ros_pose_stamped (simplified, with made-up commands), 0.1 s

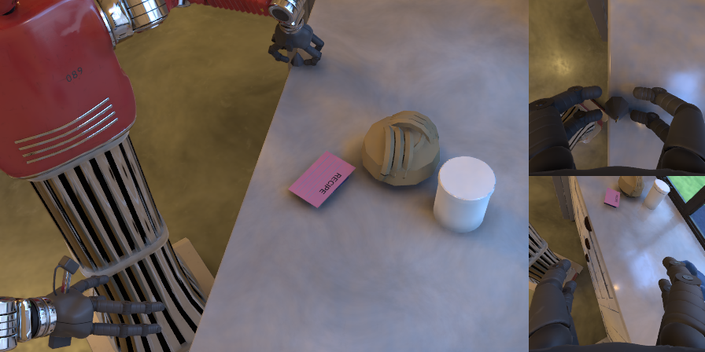R 542 -61 232, -7 74 -67, 87 38 32, 126, tips 18 -74 147, 18 74 147, -18 74 147, -18 -74 147. L 1 626 7, -18 20 -96, 74 67 0, 38, tips 18 27 131, 18 -27 130, -18 -28 131, -18 27 131. Camera 1138 -55 1212, -56 26 -79, 52 85 -9
right_pose: {position: {x: 0.5420, y: -0.0612, z: 0.2319}, orientation: {x: -0.448, y: -0.796, z: -0.334, w: 0.234}}
right_gripper: {position: 0.1261}
right_thumb: {thumb_x: 0.0184, thumb_y: -0.0738, thumb_z: 0.1467}
right_index: {index_x: 0.0184, index_y: 0.0736, index_z: 0.1467}
right_middle: {middle_x: -0.0184, middle_y: 0.0736, middle_z: 0.1467}
right_ring: {ring_x: -0.0184, ring_y: -0.0736, ring_z: 0.1467}
left_pose: {position: {x: 0.0005, y: 0.6265, z: 0.0067}, orientation: {x: -0.400, y: -0.906, z: -0.056, w: 0.126}}
left_gripper: {position: 0.0382}
left_thumb: {thumb_x: 0.0184, thumb_y: 0.0275, thumb_z: 0.1306}
left_index: {index_x: 0.0184, index_y: -0.0267, index_z: 0.1303}
left_middle: {middle_x: -0.0184, middle_y: -0.0277, middle_z: 0.1307}
left_ring: {ring_x: -0.0184, ring_y: 0.0272, ring_z: 0.1306}

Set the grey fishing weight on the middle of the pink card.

right_pose: {position: {x: 0.5424, y: -0.0612, z: 0.2318}, orientation: {x: -0.448, y: -0.796, z: -0.334, w: 0.234}}
left_pose: {position: {x: 0.0008, y: 0.6265, z: 0.0065}, orientation: {x: -0.400, y: -0.906, z: -0.056, w: 0.126}}
left_thumb: {thumb_x: 0.0184, thumb_y: 0.0274, thumb_z: 0.1306}
left_index: {index_x: 0.0184, index_y: -0.0269, index_z: 0.1302}
left_middle: {middle_x: -0.0184, middle_y: -0.0280, middle_z: 0.1312}
left_ring: {ring_x: -0.0184, ring_y: 0.0276, ring_z: 0.1307}
